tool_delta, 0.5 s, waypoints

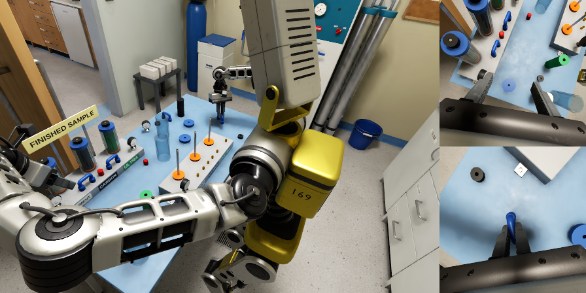R 58 645 990, 10 97 -22, -90 0 -43, 11. L -391 493 389, 15 88 45, 95 0 -31, 72. Base. Camera 717, 5 66 75, 100 -8 0

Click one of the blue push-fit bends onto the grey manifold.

R629562419490500543489 L500500500 B500500500
